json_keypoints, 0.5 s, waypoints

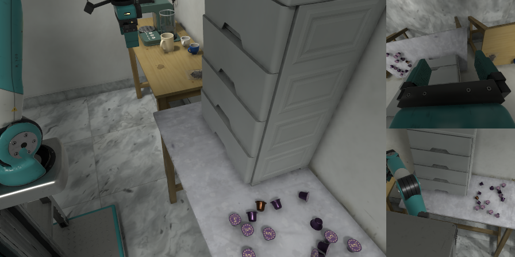R 572 192 391, 0 0 -100, 0 100 0, 94. Camera 476 -636 748, 26 68 -69, 93 -36 0
{"arm": {"points": [571.7, 192.3, 511.2, 571.7, 135.3, 391.2, 571.7, 249.3, 391.2]}}

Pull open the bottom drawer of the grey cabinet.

{"arm": {"points": [582.2, 186.7, 499.6, 584.5, 120.9, 384.2, 574.0, 234.1, 375.7]}}
